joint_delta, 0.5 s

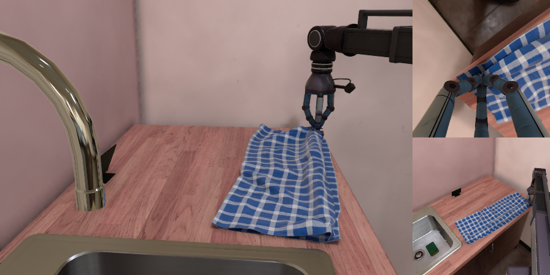R joints 104 131 131 0 -90 -80, -121 -681 50, 0 0 -100, 91 -41 0, 3, tips 0 -9 148, 8 6 147, -8 6 147. Torso joints 726. Camera 896 -37 369, -63 -71 -30, -75 66 -1

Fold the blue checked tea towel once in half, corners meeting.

R517511511497504291497t500510495i489493494m509494494
